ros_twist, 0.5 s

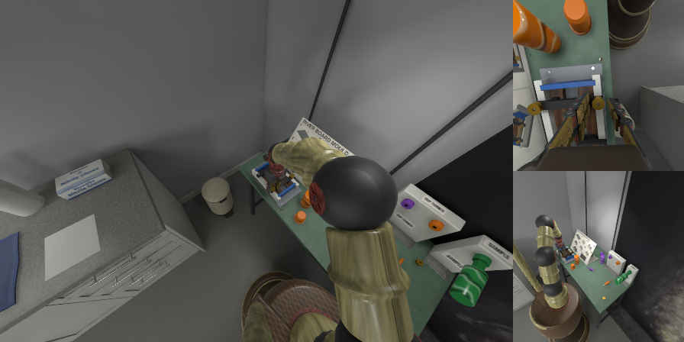R 394 459 93, 0 0 -100, -97 23 0, 39. Base. Camera 29 246 877, 41 37 -84, 67 -74 0

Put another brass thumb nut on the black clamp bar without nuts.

twist: {linear: {x: -0.011, y: -0.117, z: 0.097}, angular: {x: 0.00, y: 0.00, z: 0.13}}
gripper: {position: 0.044}
cmd_vel: {linear: {x: 0.000, y: 0.000}, angular: {z: 0.000}}
